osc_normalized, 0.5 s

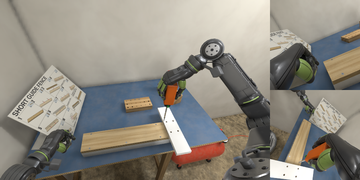R 383 -349 1096, -1 1 -100, 48 88 1, 35, tips 15 22 124, 21 71 125, 4 71 125, -12 70 121, -28 67 110. L 507 73 908, 30 -47 -83, -85 26 -46, 0, tips 21 -44 80, 17 -48 124, 6 -44 75, -10 -40 66, -22 -38 59. Base. Camera 99 -41 1449, 69 -35 -63, -45 -89 0

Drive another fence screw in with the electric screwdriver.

[-0.273, -0.081, -0.148, 0.004, 0.002, 0.059, 0.59, 0.000, 0.000, 0.000, 0.000, 0.000, 0.000, 0.000, 0.000, 0.000, 0.000, 0.000, 0.000, 0.000, 0.000, 0.000, 0.000, 0.000, 0.000, 0.000, 0.000, 0.000, 1.00, 0.000, 0.000, 0.000, 0.000, 0.000, 0.000, 0.000, 0.000, 0.000, 0.000, 0.000, 0.000, 0.000, 0.000, 0.000, 0.000, 0.000, 0.000]
